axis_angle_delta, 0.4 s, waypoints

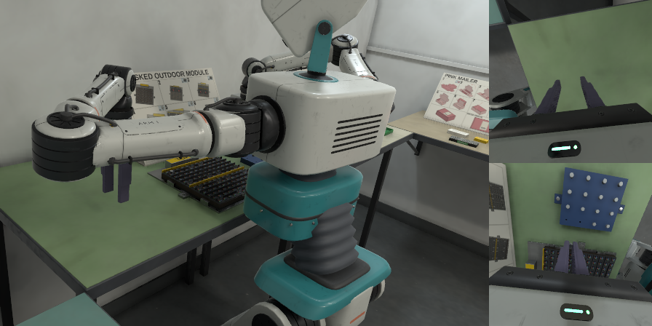R 424 -153 79, 0 -1 -100, -99 -14 1, 8. L 300 360 90, 0 0 -100, 99 14 0, 50. Base. Camera -501 755 551, 66 -65 -38, -66 -74 13

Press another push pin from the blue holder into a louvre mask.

right position: 2.9 14.6 -0.1; rotation: 0.77 -0.64 0.04 0.3; gripper: 0.0
left position: 0.0 0.0 0.0; rotation: -0.97 0.19 -0.11 0.2
